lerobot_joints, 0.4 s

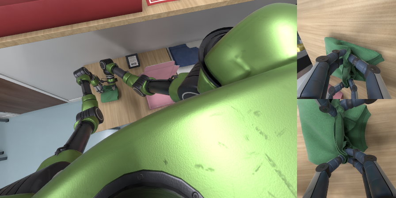R joints -18 33 52 31 -112 40, 567 13 848, 3 14 -99, 94 -33 -1, 0, tips 0 -6 146, 12 6 147, -12 4 147. L joints -9 31 56 11 -76 167, 596 117 849, -47 4 -88, 81 -38 -45, 0, tips 0 10 145, 12 -8 148, -12 -6 147. Torso joints 693. Base. Camera 79 -29 1670, 26 -18 -95, -56 -83 0
{"right_j1.pos": -18.4, "right_j2.pos": 32.7, "right_j3.pos": 51.9, "right_j4.pos": 31.4, "right_j5.pos": -112.1, "right_j6.pos": 39.6, "right_grip.pos": 0, "right_thumb_x.pos": 0.0, "right_thumb_y.pos": -5.8, "right_thumb_z.pos": 146.0, "right_index_x.pos": 11.5, "right_index_y.pos": 6.3, "right_index_z.pos": 147.0, "right_middle_x.pos": -11.5, "right_middle_y.pos": 4.4, "right_middle_z.pos": 147.4, "left_j1.pos": -8.7, "left_j2.pos": 31.3, "left_j3.pos": 55.7, "left_j4.pos": 11.1, "left_j5.pos": -76.0, "left_j6.pos": 167.2, "left_grip.pos": 0, "left_thumb_x.pos": 0.0, "left_thumb_y.pos": 10.1, "left_thumb_z.pos": 145.2, "left_index_x.pos": 11.5, "left_index_y.pos": -7.7, "left_index_z.pos": 147.6, "left_middle_x.pos": -11.5, "left_middle_y.pos": -6.3, "left_middle_z.pos": 147.3, "t1.pos": 693.4, "forward.pos": 0.0, "left.pos": 0.0, "turn_left.pos": 0.0}

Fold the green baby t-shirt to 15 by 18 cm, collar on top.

{"right_j1.pos": -18.5, "right_j2.pos": 32.2, "right_j3.pos": 53.5, "right_j4.pos": 28.7, "right_j5.pos": -110.2, "right_j6.pos": 38.9, "right_grip.pos": 26, "right_thumb_x.pos": 0.0, "right_thumb_y.pos": -27.6, "right_thumb_z.pos": 145.7, "right_index_x.pos": 11.5, "right_index_y.pos": 26.3, "right_index_z.pos": 147.0, "right_middle_x.pos": -11.5, "right_middle_y.pos": 26.6, "right_middle_z.pos": 146.3, "left_j1.pos": -8.4, "left_j2.pos": 27.0, "left_j3.pos": 63.0, "left_j4.pos": 12.9, "left_j5.pos": -70.9, "left_j6.pos": 165.7, "left_grip.pos": 27, "left_thumb_x.pos": 0.0, "left_thumb_y.pos": 27.6, "left_thumb_z.pos": 145.4, "left_index_x.pos": 11.5, "left_index_y.pos": -26.0, "left_index_z.pos": 146.0, "left_middle_x.pos": -11.5, "left_middle_y.pos": -26.7, "left_middle_z.pos": 146.5, "t1.pos": 693.4, "forward.pos": 0.0, "left.pos": 0.0, "turn_left.pos": 0.0}
